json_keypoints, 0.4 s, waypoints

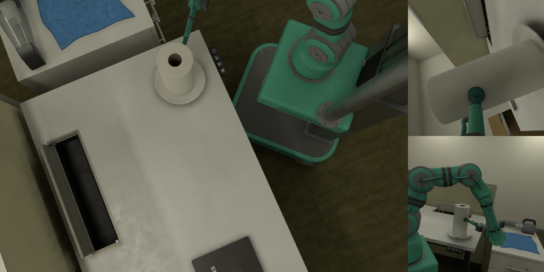R 470 172 150, -13 99 -1, -20 -4 -98, 0. Camera 239 536 1329, 5 -12 -99, -93 -37 -1
{"arm": {"points": [486.0, 52.9, 151.5, 472.5, 172.3, 159.8, 468.5, 171.5, 140.2]}}

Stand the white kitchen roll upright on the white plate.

{"arm": {"points": [486.3, 54.1, 149.4, 476.7, 174.2, 177.5, 464.9, 172.0, 118.7]}}
